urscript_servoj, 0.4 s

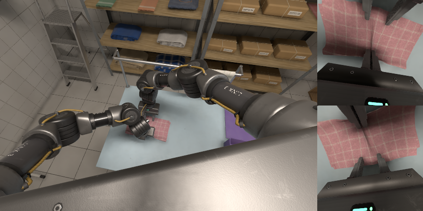R joints 64 -5 -114 45 -60 6 -13, 482 -35 15, -19 8 -98, 38 92 0, 39. L joints 48 5 -95 83 -62 -49 132, 396 0 15, 20 -8 -98, -38 -92 0, 3. Torso joints 937. Base. Head -12 60. Camera 114 -14 796, 49 -10 -87, -21 -98 0
servoj([1.1093, -0.0868, -1.9830, 0.7921, -1.0415, 0.1101, -0.2309]) # right
rq_move(165) # right
servoj([0.8395, 0.0957, -1.6640, 1.4413, -1.0735, -0.8525, 2.3049]) # left
rq_move(249) # left
set_torso([0.937])
set_base([0.000, 0.000, 0.0000])
set_head([-0.2093, 1.0468])

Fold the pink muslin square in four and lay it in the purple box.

servoj([1.1068, -0.0864, -1.9848, 0.7894, -1.0388, 0.1102, -0.2330]) # right
rq_move(160) # right
servoj([0.8379, 0.0956, -1.6653, 1.4364, -1.0676, -0.8497, 2.2982]) # left
rq_move(242) # left
set_base([0.000, 0.000, 0.0003])
set_head([-0.2115, 1.0458])
